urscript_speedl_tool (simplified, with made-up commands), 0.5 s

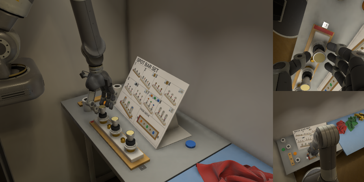R -169 544 944, 3 100 3, 60 -5 80, 42, tips 0 -32 176, 30 28 178, 0 34 179, -30 29 177. Camera 664, -1 45 90, 100 2 0

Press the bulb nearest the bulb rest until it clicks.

speedl(in_tool([0.000, 0.001, -0.008, 0.01, 0.00, 0.00]), a=5)
rq_move(184)
set_thumb([0.000, 0.000, 0.000])
set_index([0.000, 0.002, 0.002])
set_middle([0.000, -0.005, -0.002])
set_ring([0.000, 0.001, 0.002])
